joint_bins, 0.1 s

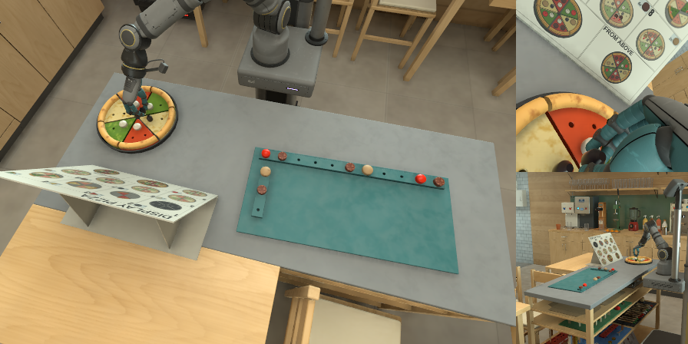R joints 14 34 -43 97 68 43 -77, 450 -331 72, 0 1 -100, 96 -28 -1, 11, tips 12 26 105, 18 50 106, 3 50 105. Torso joints 464. Base. Camera 880 164 763, -40 -11 -91, -24 97 -1

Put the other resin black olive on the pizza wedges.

137 142 126 111 133 135 131 0 128 128 128 128 128 128 128 128 128 129 128 128 128
